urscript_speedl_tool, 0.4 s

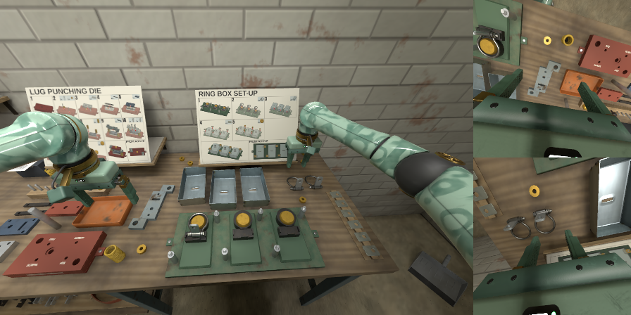R 238 442 471, -1 100 0, -100 -1 -6, 50. L -338 372 253, 0 100 0, -100 0 -7, 110. Base. Camera 571, 0 65 76, 100 0 0

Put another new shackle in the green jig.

speedl(in_tool([-0.023, -0.041, 0.049, 0.01, 0.01, 0.00]), a=5) # right
rq_move(140) # right
speedl(in_tool([0.000, 0.000, 0.000, 0.00, 0.00, 0.00]), a=5) # left
rq_move(0) # left
set_base([0.000, 0.000, 0.000])
